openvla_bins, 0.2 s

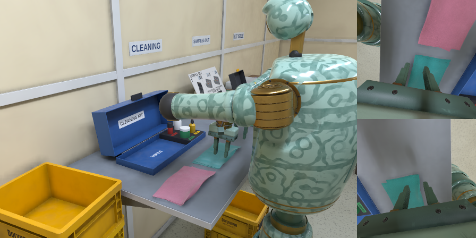R 296 79 1362, -4 94 34, 86 20 -47, 35. L 177 141 1179, -5 93 35, -86 -22 46, 35. Base. Camera 587, 0 -95 -32

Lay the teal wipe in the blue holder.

129 145 134 128 124 128 81 128 145 133 128 125 127 82 128 128 128
